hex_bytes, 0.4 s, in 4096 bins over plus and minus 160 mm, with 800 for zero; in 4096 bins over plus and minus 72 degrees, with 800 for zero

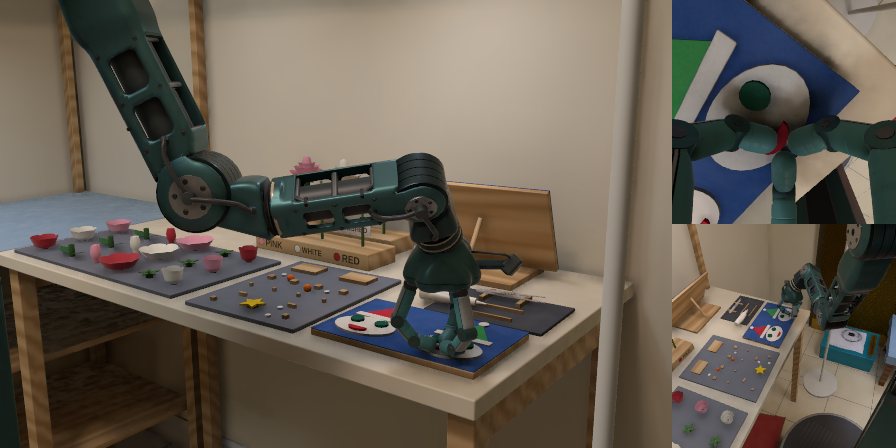R 133 369 892, 0 100 0, -54 0 -84, 10, tips 0 -15 136, 11 6 135, -11 6 135. Base. Camera 387, 0 21 98, 100 2 0

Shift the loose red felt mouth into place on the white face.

7F18168328017FE85CF4680080B7F48008008008007FC80D800800800
